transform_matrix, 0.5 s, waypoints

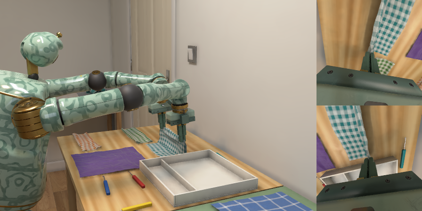R 709 -115 87, 9 0 -100, 100 0 9, 2. L 711 97 89, 9 0 -100, -100 0 -9, 2. Base. Camera 95 -1312 521, 38 90 -21, 92 -39 -1
right matrix: -0.003 0.996 0.088 0.709 1.000 0.004 -0.005 -0.115 -0.005 0.088 -0.996 0.087; gripper: 0.002
left matrix: 0.003 -0.996 0.091 0.711 -1.000 -0.003 0.002 0.097 -0.002 -0.091 -0.996 0.089; gripper: 0.002
base: 0.000 0.000 0.000

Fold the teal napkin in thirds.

right matrix: -0.003 0.968 0.250 0.688 1.000 0.003 0.000 -0.114 0.000 0.250 -0.968 0.083; gripper: 0.004
left matrix: 0.003 -0.969 0.245 0.690 -1.000 -0.002 0.006 0.096 -0.005 -0.245 -0.969 0.082; gripper: 0.005
